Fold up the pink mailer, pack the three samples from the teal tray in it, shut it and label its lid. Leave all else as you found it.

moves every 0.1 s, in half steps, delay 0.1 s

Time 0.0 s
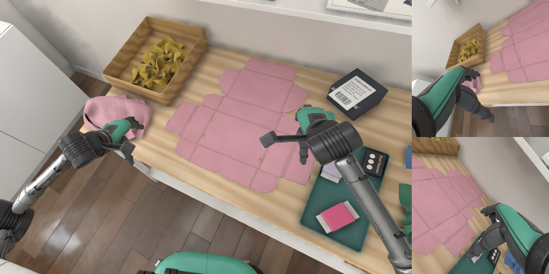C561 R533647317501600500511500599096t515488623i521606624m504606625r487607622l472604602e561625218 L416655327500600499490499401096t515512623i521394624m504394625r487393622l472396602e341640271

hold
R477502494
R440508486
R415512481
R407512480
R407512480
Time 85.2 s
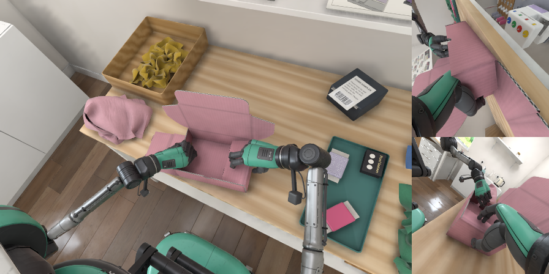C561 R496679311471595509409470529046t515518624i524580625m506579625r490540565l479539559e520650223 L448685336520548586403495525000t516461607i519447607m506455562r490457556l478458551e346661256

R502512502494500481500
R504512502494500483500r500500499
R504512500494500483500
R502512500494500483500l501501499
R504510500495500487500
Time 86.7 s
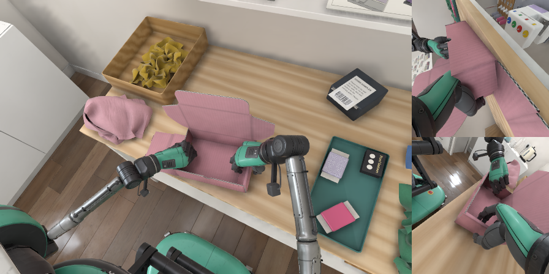C561 R499683310504600498405504530030t516528623i524573625m506573625r490540563l479540556e522647226 L448685336520548586403495525000t516461607i519447607m506455562r490457556l478458551e346662256

R508494501506500515500t499501500i499497500m500495499
R510494499509500527500t500502500i499496500m500494499
R510492499510502533500t500504500i499495500r500500499
R508494499507502523500t500505499i500495499m500493498
R504496502t500506499i500494499m499492498
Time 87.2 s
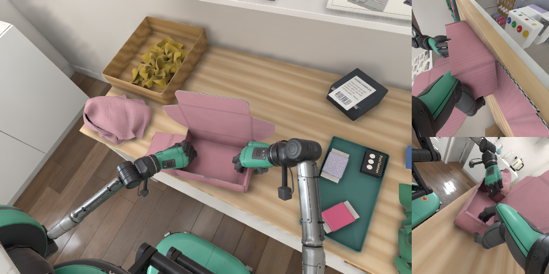C561 R500681310486599504406485530025t516531623i523571626m507571625r490540562l479540556e522649223 L448685336520548585403495525000t516461607i519447607m506455562r490457556l478458551e346661256

Rt500506499i500493499m499491498r500501499l500500499
Rt500506499i499493499m499491498
Rt500506498i499492498m500491497
Rt500506498i499492498m500490497
R504498502500500502500t501507498i499491498m500490497r499500499
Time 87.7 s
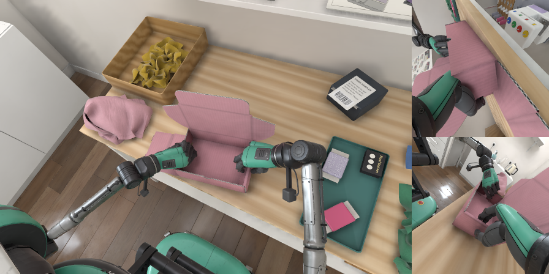C561 R499681310484599505406483530014t516538621i523567625m506567625r490541561l479540555e522649223 L448685336520548585403495525000t516461607i519447607m506455562r490457556l478458551e346662256

R506498501503500510500t501507498m499489497l500500499
R508498501506500517500t501509497i499491498m499489496
R508498499506500521500t501510496i499490497m499488495
R508498499506500519500t501511496i499489497m500487495r500501499
R506498501505502513500t501512496i499488497m500486495
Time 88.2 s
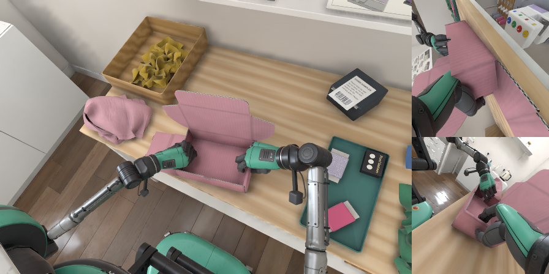C561 R500681310471595508409470528012t516539621i523567625m506567626r490541560l478540555e521650222 L448685336520548585403495525000t516461607i519447607m506455562r490457556l478458551e346662256

Rt501513495l500500499
Ri499487496m499485494r500500499
Rt502515494i498487496
Rt502516494i498486496m499484493
Rt502517493l501501499
R504498502500500498500t502518492i498485495m499483492r500501499
R502498502497500488500
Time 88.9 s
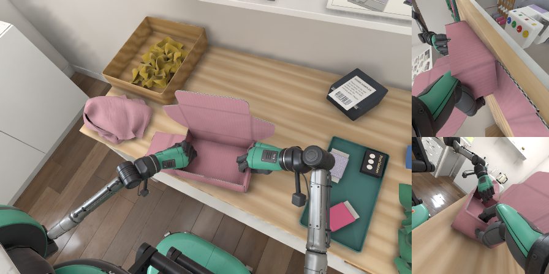C561 R500681310470595509409469529011t516540622i524566626m507566626r490542559l479541553e520650222 L448685336520548585403495525000t516461607i519447607m506455562r490457556l478458551e346662256

R500496502494500479500t502519491i498484494m499482491
R498498502491500473500t503520490r500500499
R498500502491500471500t503522489m499482491l500500499
R500500502491500471500t503524489i498484495m499482492
R500502502491502473500t503525488
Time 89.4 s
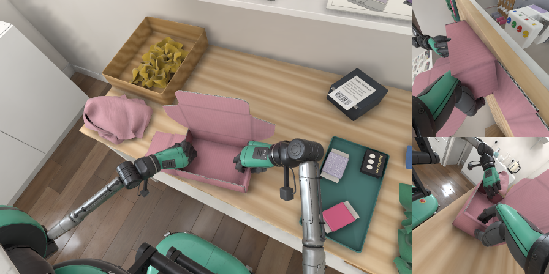C561 R499681310492600502405492529012t516538622i523565625m506565625r490542558l478541552e522648224 L448685336520548585403495525000t516461607i519447607m506455562r490457556l478458551e346662256

R502502502494502483500t503527486i498484495r500501499
Rt504529485m499482492
R506504499500500496500t504530484
Rt504531483i498484494m499481491r500500499l500501499
hold
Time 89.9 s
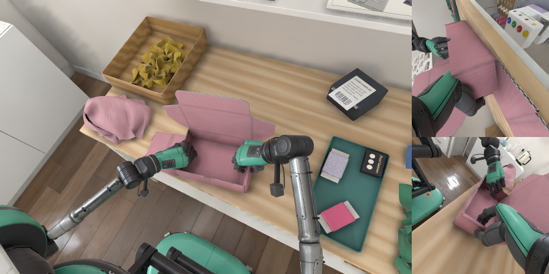C561 R499681310500600501405499530012t517537623i524564625m507564625r490543557l478542551e522647225 L448685336520548585403495525000t516461607i519447607m506455562r490457556l478458551e346662256

hold
R510504499501500510500
R512502499504500520500
R512500499507500525500
R510498499509500525500
R508498499506500517500
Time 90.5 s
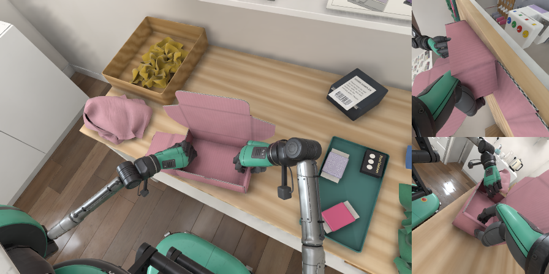C561 R499681310485599504406485530011t517539622i524565625m508565625r490543556l478542551e522649223 L448685336520548585403495525000t516461607i519447607m506455562r490457556l478458551e346662256

hold
hold
R502498502500500498500
R500498502t502527486m497480491
R500498502500502498500t502525487i497484494m497481491
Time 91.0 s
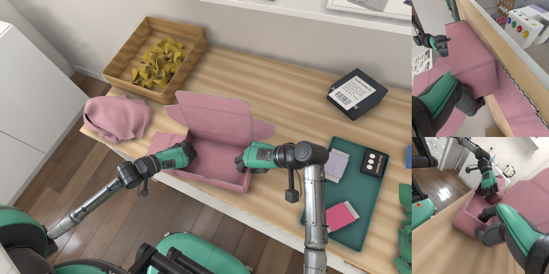C561 R499681310481598506406480529011t517539622i524565625m508565625r490543556l478542551e521649223 L448685336520548585403495526000t516461607i519447607m506455562r490457556l478458551e346661256

R498498502t502522490i497486496m497483493
R496500500500500498500t501516493i498489497m498486494
R496500500500500498500t501510496i499493498m499491496
R496500502t501504498i500498499m500497499
R494502503498502496500t501501500i500501500m501501500
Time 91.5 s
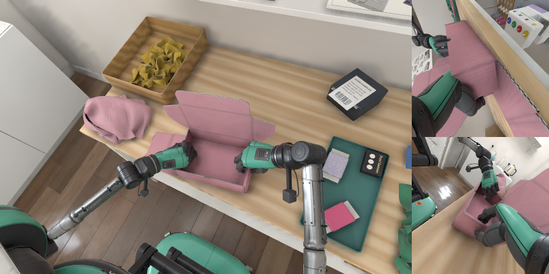C561 R499681310483598506406482530012t516537622i524564625m507564625r490543556l478542551e522649223 L448685336520548586403495526000t516461607i519447607m506455562r490457556l478458551e346661256

R492504503495502487500t501501500i500502500m501502500
R492506503491500475500
R492508503491500471500t500502499m500501500 L496514502508500499500
R490510503491500469500i500501500
R490510503489500469500
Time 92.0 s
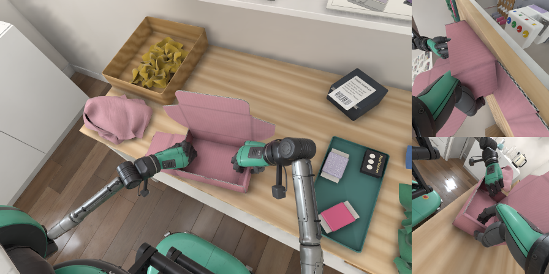C561 R498682310500600500405500531018t516534623i524567625m508567625r490543556l478542551e522647225 L448685336520548586403495526000t516461607i519447607m506455562r490457556l478458551e346661256

R492510503489500471500t500500501i500499500m499498500r500497510l501497509
R494508503494500483500t501511497i499493498m499492497r500498508l501497507
Rt502524491i498487497m498487495r500499504l501499503
R502504500500500502500t505536482i498483494m499482492r500500497l500500498
R504504500500500504500t505537482i498484495r500500497
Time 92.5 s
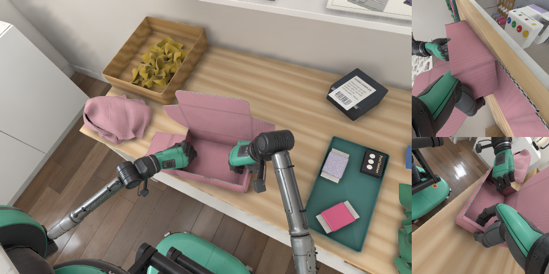C561 R497683310516599495406517531018t515533623i523565624m506566625r490541563l479540557e522646228 L448685336520548586403495525000t516461607i519447607m506455562r490457556l478458551e346661256

R502504502500500504500t505536482m499483493r500500497l500501498
R500504502500500504500r500500497l501501498
R500502500504500514500l501501498
R502500500507500523500t505531483i499488496m499488495r500501497l500501498
R502500500509500527500l500500498
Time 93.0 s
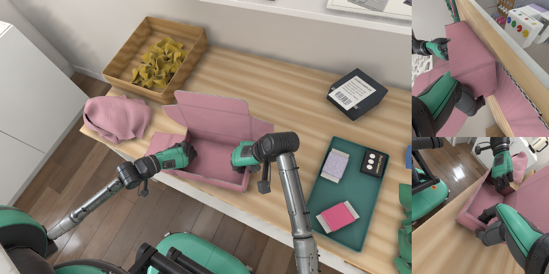C561 R498683310509600497405509531004t515540622i522559623m506559623r490541558l479541553e522647226 L448685336520547586403495525000t516461607i519447607m506455562r490457556l478458551e346661256

R504500500509500527500l500501498
R504498500509500527500r499501499
R504498502507500525500l500501499
R504498502507502523500
R504498502507502523500
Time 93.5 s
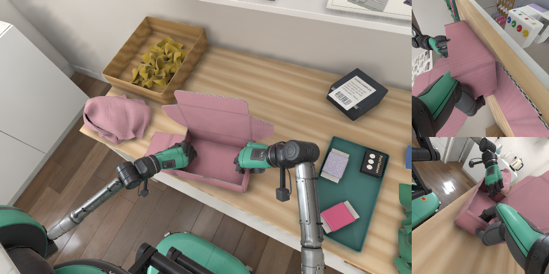C561 R499683310487599505406486530003t516541622i523559624m505559624r489544557l478542551e521649222 L448685336520547586403495525000t516461607i519447607m506455562r490457556l478458551e346661256

R506498499507502525500
R506496499505502524500
R504498502502502516500
Rt504529484i497486494m500486493
hold
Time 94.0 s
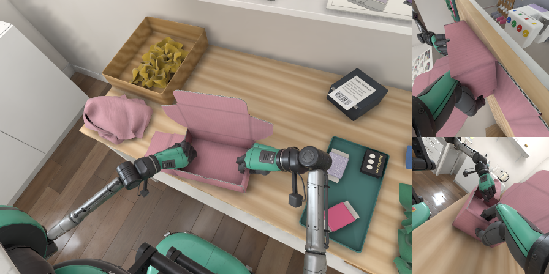C561 R499682310471595510409470529003t516541621i524560624m505560625r489544558l478542551e520651221 L447685336520547586403495525000t516461607i519447607m506455562r490457556l478458551e346661256

hold
R498500502495500489500
R494500505489500475500
R490500505488502467500
R490504505488502467500t503531484i498482493m499482491r500500499e511484513
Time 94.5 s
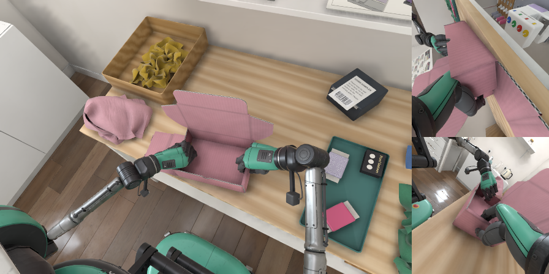C561 R499682310483598506406482530003t516542621i522560624m506560625r489543556l478542551e522649223 L448685336520547586403495525000t516461607i519447607m506455562r490457556l478458551e346661256

R490508505489500475500
R492514503492500483500
R494520503495500490500t504533482i499484494m499484492
R496528502
R498536500
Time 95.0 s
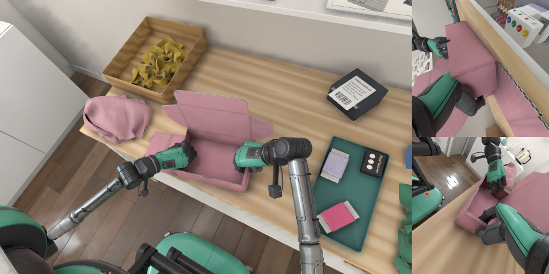C561 R498683310500600501405500531003t515540623i523558624m504558624r490543556l478542551e523647225 L448685336520547586403495525000t516461607i519447607m506455562r490457556l478458551e346661256

R498540500
R498542500
hold
hold
R498530500 L504512500t503484490i503515489
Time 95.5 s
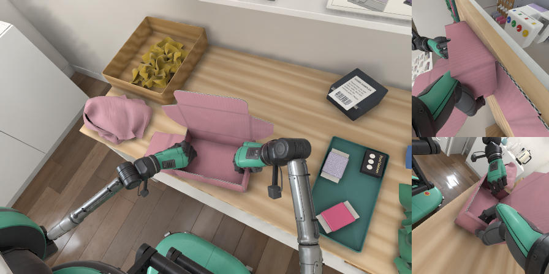C561 R498683310500600502405499531003t515539623i524557624m504557623r490543556l478542551e523647225 L447685336520547586403495525000t516461607i519447607m506455562r490457556l478458551e347661256

R498520500 L508508499t501494497i501506497
R498510502 L512506499t500501500i500499500
R498500502 L512504497e512508483
L512502497t500501500e514508482
R498502500 L510496497
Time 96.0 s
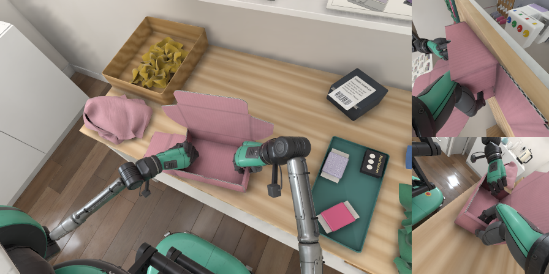C561 R498683310500600500405500531003t515539623i524557624m503558624r490543556l478542551e523647225 L450685336520547586403495526000t516463607i519446608m506455562r490457556l478458551e349663254

L506476495t500503500i500497500
Rt506534481i497485493m502484491 L501454494t500502499m500501502r500501501l500501501
L497442492t501508500i499491500m500501505r500502504l501502502
L495444494t501502499i499497500m500501506r500501503l500501502
L489450495496500496500t501506501i499493500m500500506r500500504l501502505
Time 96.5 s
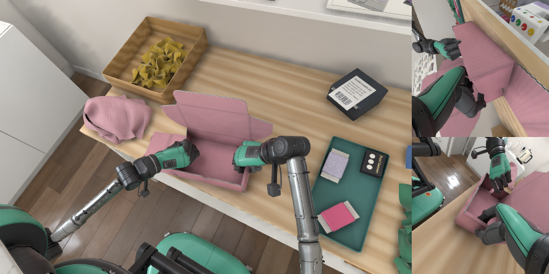C561 R498683310500600500405500531003t517539623i524557624m510557624r490543556l478542551e523647225 L450675334520545587403494525005t517468607i519440608m506456566r490458559l478459552e349663255

L481456496487500493500t500502499i499497500m500500506r500500504l500501505e485492510
L469464495477500490500t500508499i499492500m500501505l500500503e473484513
R500500500500500502500 L459470496468502487500t500502499i499498500m500501504l500500503e462476518
R506500497503500510500 L455476497464502486500t499506501i499494500r499500502e454470519
R510498497506500519500 L453478497462502486500t500502500i500497500e453468515
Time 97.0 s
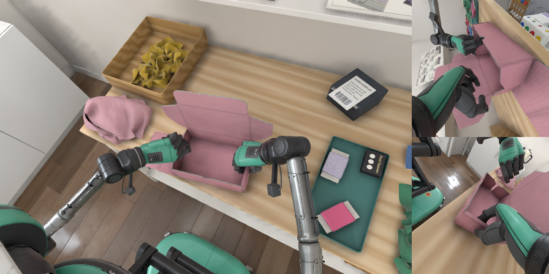C561 R498683310499600500405499531003t517539623i524557624m510557624r490543556l478542551e523647224 L443666333525558577404507526014t517474606i517433608m506457574r490458563l478461558e341658258

R514498496509500523500 L451478497462500486500t499507500i499492500e455468511
R516498498509500523500i497486493m495483490 L451478497462500486500t500502500i500498500r500501501l501500501e458470507
R525500503504504516500 L452478499462502484500t499506500i499494500e466474502
R532500513501508508500 L452478499464502484500t500503500i500498500
R538500518500510502500t503533482m495481489 L452480499464502486500t499505500i499495500r500501501
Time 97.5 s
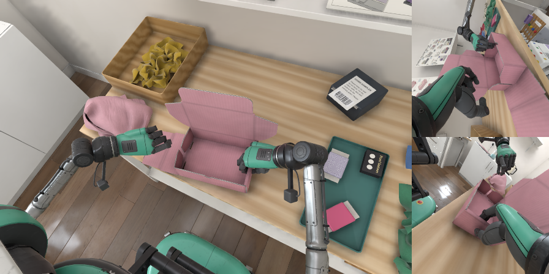C561 R502682311482598506407481532003t517540623i524558624m510558624r490543556l478542551e523648223 L431660331536576554407528521024t516480607i516426608m506457574r490459565l479461560e331651259

R538500518500510500500 L454480499462502486500
R540500518500510500500 L454480499462502484500t499504502i499496502
R538500518500510500500t504531483i497482493m501483491 L452480499462500484500t500502501i500498501
R538498520500510500500 L452482499462500486500t499504504i499497504
R538500518500512500500 L454484501462502486500t499503504i499497504
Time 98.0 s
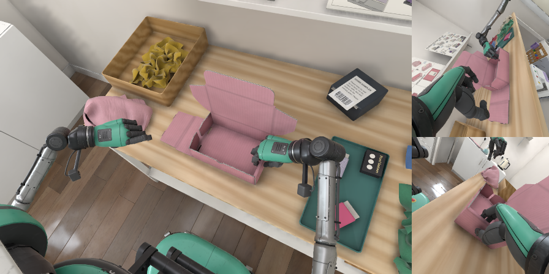C561 R512682315482598507410481540003t517541622i524560625m506559625r490543556l478542551e524645226 L419655329547584527412547510031t516485608i516421609m506457574r490460566l479461560e328649257

R538500520500512500500m497481489 L460486504462502486500t499504505i499497505
R534500518500510498500 L471488513464502486500i500498503
R521500512i497483493m496480488 L496494533475506491500t500502504i500498504
R508500503500502500500 L520500554485510496500t500502503i500498503
L544506574494512499500t500503504i500497504
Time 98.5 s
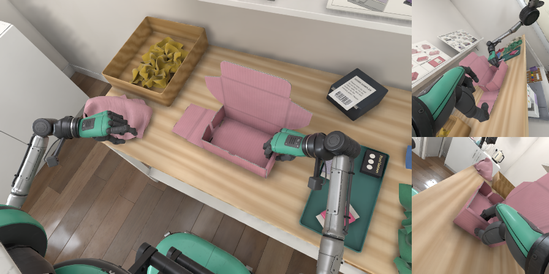C561 R520682319484598508413482547003t517541622i525560625m507559625r490543556l478542551e525643229 L413652333557582502418557499039t515490614i515416616m506457574r490460566l479461560e330648267

Ri496484493m499481489 L561510584500512500500
L570512589502512500500t500503505i500498504
Rm500482490 L570512591502512500500t500501503
Ri497483493m502484491 L570512593502512500500t501501505i500498505
L568512585502510502500
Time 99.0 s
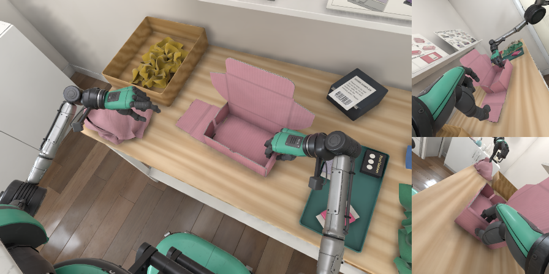C561 R520682319484598508414482547003t516541622i524560625m504558624r490543556l478542551e525643229 L429655355557582493419558507044t515494620i514412621m506457574r490460566l479461560e348646294

Rt503530484m500483490 L546506553502506502500t500501502
Rm497481489 L518502520t500501501
hold
hold
hold
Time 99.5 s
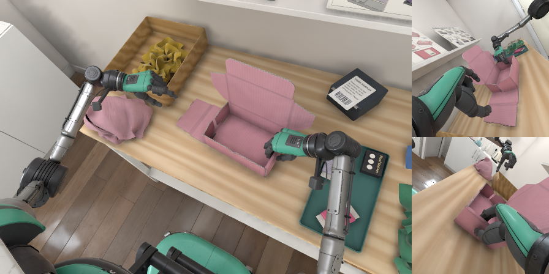C561 R520682319484598508414482547003t518541623i524560625m508558624r490543556l478542551e525643229 L436656364556582491419557511046t515495624i515411625m506457574r490460566l479461560e356644300

Rm496481488
L502500498
hold
hold
hold
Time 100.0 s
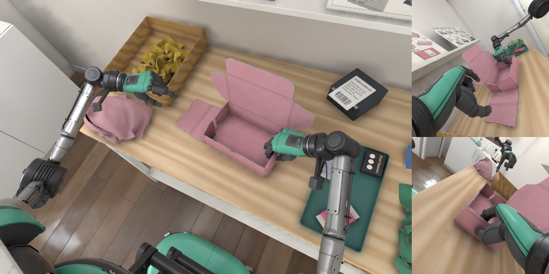C561 R520682319483598508414482547003t518541623i524560625m508558624r490543556l478542551e525643229 L437656364556582492419557511046t515495624i515411625m506457574r490460566l479461560e356644300

R506498497507494509500
R511498495514488521500
R515498494517484524500
R513500495515484523500
R508498497510488515500
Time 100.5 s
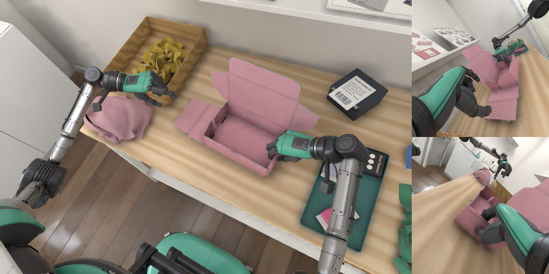C561 R522682319470594515413467537003t518541622i524560625m508558624r490543556l478542551e524641232 L437656364556582492419557511046t515495624i515411625m506457574r490460566l479461560e356644300

Rt500530484i497484493m497480487
L498498498
hold
Ri497483493m500483490
hold
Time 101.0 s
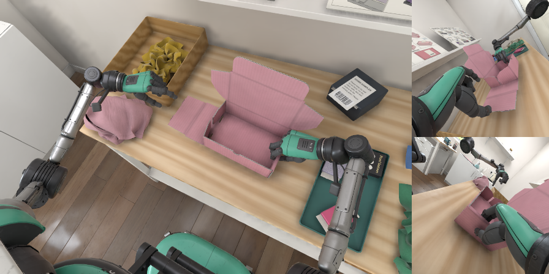C561 R522682318465592516414462533003t517541622i524561625m504558624r490543556l478542551e524640234 L436656364556582492419557511046t515495624i515411625m506457574r490460566l479461560e356644300

R502500498t502529485m502485491
Rt502529485i498482492m505488494
Rt501529485i498481492m503487493
R500498498t499528485i497482492m499481488
Ri496483493
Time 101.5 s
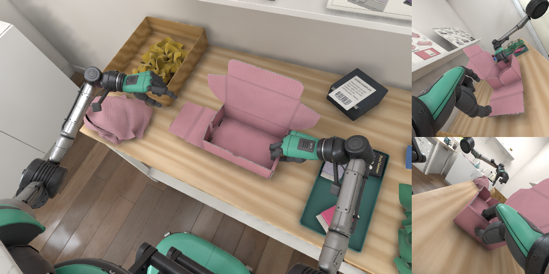C561 R522682318465592516414462533003t517542622i525561625m505559625r490543556l478542551e524640233 L436656364556582492419557511046t515495624i515411625m506457574r490460566l479461560e356644300

hold
Rm501481489 L499516494
L498546482500496500500
L497572472500494500500
Rt500527486i497482492m504484491 L497580470500494500500
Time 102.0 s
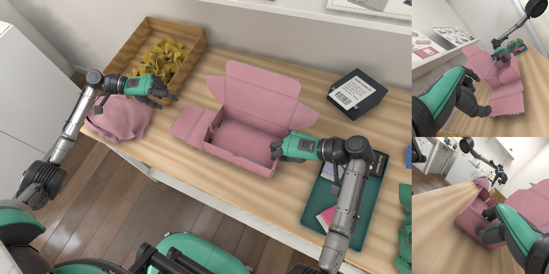C561 R522682318465592516414462533003t516542622i524561625m501558624r490543556l478542551e524640233 L436662361556582493418557510046t515495624i515411625m506457574r490460566l479461560e354647296

L497574476500496500500
L498564484500496500500
Rm498478486 L501552492
Ri497484493m496476485 L507542493
L517528492
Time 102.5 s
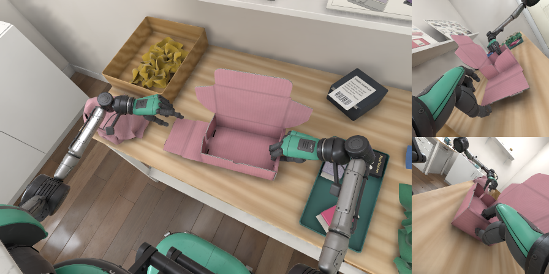C561 R522682318465592516414462533003t516542622i525560625m507560625r490543556l478542551e524640233 L436679357557582494418557507046t515495624i515411625m506457574r490460566l479461560e355652290

Rm499478486 L529512487
L534502482
Ri496485494 L538498480
R496498500497500494500m500479487 L531498485
R488500503492502481500
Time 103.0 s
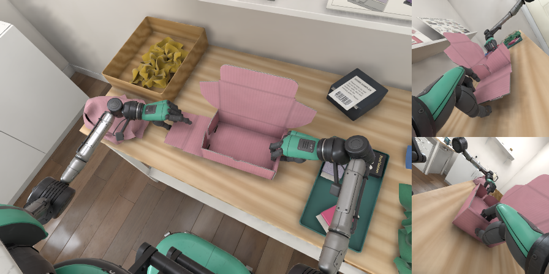C561 R522682318466593516413462533003t516541622i525560625m505560625r490543556l478542551e524640233 L444682353557582494418557507047t515496624i515411625m506457574r490460566l479461560e358654289

R481500508487502471500 Lt498499500
R479500508484500467500
R479500508484500467500
R481502508484500467500
R485502508489500473500t501525489i498489496m500484491
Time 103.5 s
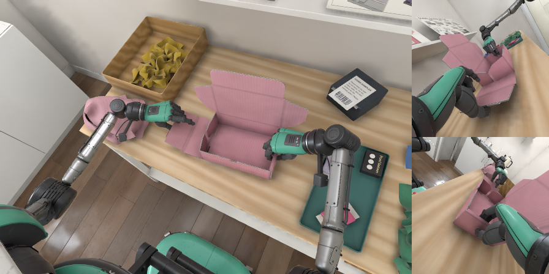C561 R519683319491600504407491536003t515540623i524558624m505558624r490543556l478542551e524640234 L445682353557582494418557507047t513496623i515411625m506457574r490460566l479461560e358654289

R490500505495500487500t500522490i498492497m500487493
Rt500512496i499496499m500493497 Lt501498500
Rt500501499i500501500m501500500
Rt500500499m501501500 Lt501498499
Rt500500499i500502500m500502500
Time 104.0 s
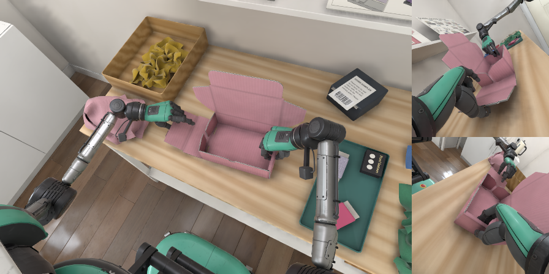C561 R518683320501600500407501537006t515537624i524558624m504558623r490543556l478542551e524639234 L445682353557582494418557507046t513495623i515411625m506457574r490460566l479461560e358654289

Ri500502500m500502500
hold
Rt500499499i500503500m500502500
Ri500501500m500501500 Lt499500501
Rt500494500i500504501m500504501r500498502l500499502
Rt500493501i500504501m501504502r500497504l500499503 Lt499500501
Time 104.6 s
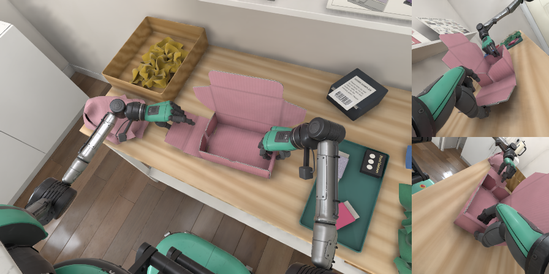C561 R518683320500600500407500537013t515533623i524561624m505561623r490543556l478542551e524639234 L445682353557582494418557507046t513495623i515411625m506457574r490460566l479461560e358654289

Rt500493501m501504501r500498507l501498506 Lt501500500
Rt500495501m501503501l501499503
R500488500t501494500i500504500m501505500r500500503 Lt501499500
R500470500t500498500r500500502l500500502
R500452500500502500500t500498500i500506500m500505500r500500502
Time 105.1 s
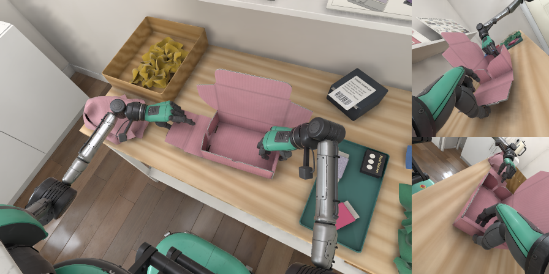C561 R518681320500600500407500537029t515523624i524567625m506567625r490541563l479540555e525639234 L445682353557582494418557507046t513495623i515411625m506457574r490460566l479461560e358655289

R500440498500508500500
R500432498500512500500t500497500i499505500m500505500r500500502l500500502
R500428498500514500500t500497500
R500444500498512500500 Lt501501500
R500472500t500499500i500501500 Lt502501500
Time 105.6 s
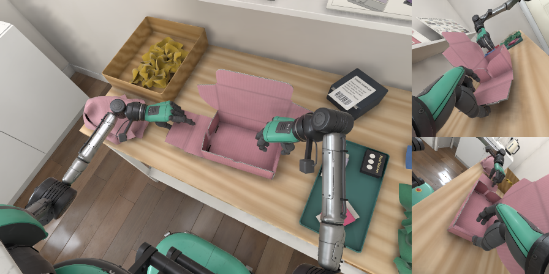C561 R518665320500600500410500544039t515520624i523574625m506574625r490540566l478540559e527636234 L445682353557582494418557507046t513495623i515411625m506457574r490460566l479461560e358654288

Rl501499501
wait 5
L500498500
hold
hold
hold
R475504509508504497500t500499500i500501500m500501500e499508490
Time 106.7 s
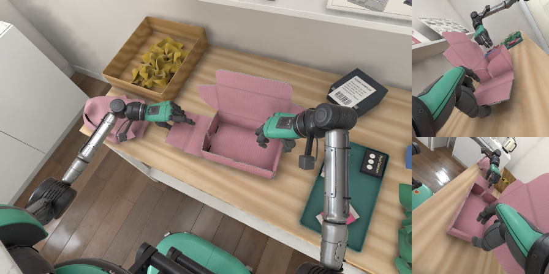C561 R518663320500600499411500546040t515519624i523574625m506574625r490540566l479539560e527636234 L445682353557582494418557507047t515496623i515411625m506457574r490460566l479461560e358654289

R450508520515508494500t500498500i500503500m500503500e494520485
R438510525519510494500
R442516524517510494500t500498500
R463548514512506497500
R485580506
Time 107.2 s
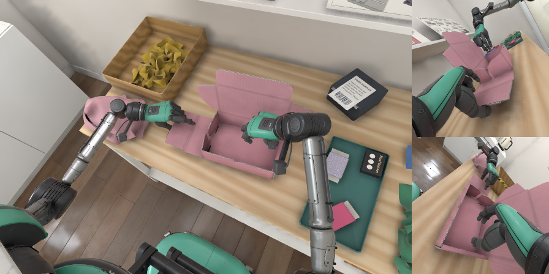C561 R506667326505599512414499552045t515517624i523577625m506577625r490540566l479539560e524642230 L445682353557582494418557507047t515496623i515411625m506457574r490460566l479461560e358654289

R500592500
R502582500 Lt499500500
R500566498 Lt501500500
R498548498 L498498498
R500524500
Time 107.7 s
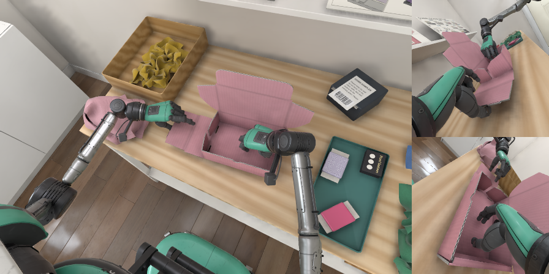C561 R506687326505599512415498552045t515517624i523577625m506577625r490540566l479539560e521647228 L445682353557582494418557507047t515496623i515411625m506457574r490460566l479461560e358654288

Lt498500500
Lt498500500
hold
R500502500
R500506500 Lt500499500
R500512498i500499500
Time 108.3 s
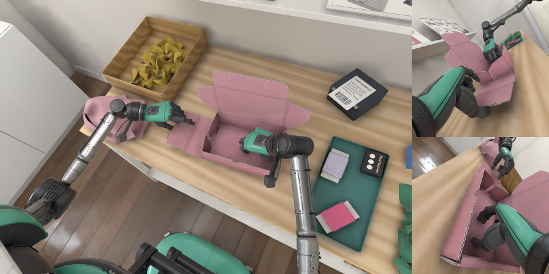C561 R506689326505599513415498552045t515517624i523577625m506577625r490540566l479539560e520647228 L445682353557582494418557507047t514496623i515411625m506457574r490460566l479461560e358654288

R500516498
R500520498
R502522500
R502524500i501500500
Rt501501501
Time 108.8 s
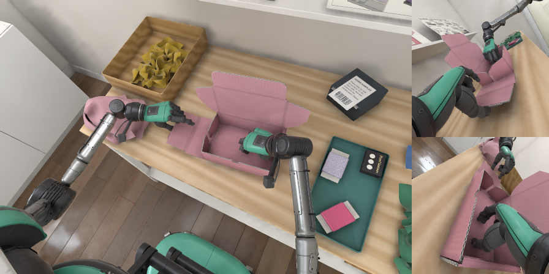C561 R505690326506599513415498552046t514516624i524576625m506577625r490540566l479539560e520647228 L444681352557582495418557507047t513495623i515411625m506457574r490460566l479461560e358654288

Ri500501501
Rt501502501i500501501
Lt499500500
R504526498 L504500500t498500499
R504528498t502502500i500502500 L516490482500494500500e482504484
Rt502503500 L532480462500488500500e473508471
L546472459500490500500t501499500
